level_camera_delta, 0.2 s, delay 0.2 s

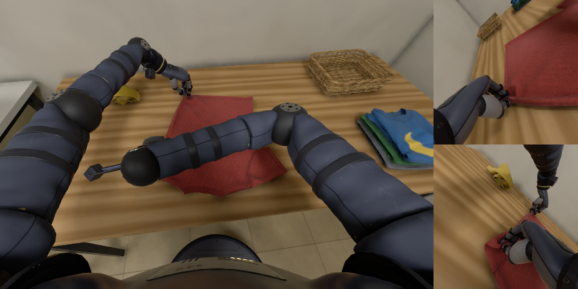R -179 472 268, -3 100 9, -22 -9 97, 0, tips 15 51 118, 20 60 125, 4 57 123, -12 54 122, -28 56 109. L -138 477 587, 3 100 1, -96 4 -28, 0, tips 18 -51 120, 22 -60 127, 5 -50 123, -13 -49 122, -28 -51 109. Base. Head 0 55. Camera 493, 0 82 57, 100 0 0

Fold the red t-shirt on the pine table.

R500494502500500500500t505522486i499477490m501492497r500500500l500500500 L499502501500500501500t503475485i498528488m500507496r500500500l500500500 B500500500 E500499
